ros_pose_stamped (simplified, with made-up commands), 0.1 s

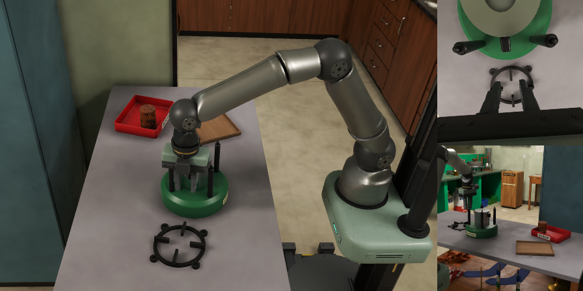R 584 137 952, 0 0 -100, -98 20 0, 30. Base. Camera 575 994 1753, -6 -79 -61, -100 5 5
pose: {position: {x: 0.5843, y: 0.1366, z: 0.9518}, orientation: {x: 0.633, y: -0.774, z: 0.001, w: 0.003}}
gripper: {position: 0.0297}
base: {forward: 0.0000, left: 0.0000, turn_left: 0.000}

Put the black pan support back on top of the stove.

pose: {position: {x: 0.5891, y: 0.1563, z: 0.9034}, orientation: {x: 0.633, y: -0.774, z: 0.001, w: 0.000}}
base: {forward: 0.0000, left: 0.0001, turn_left: 0.000}
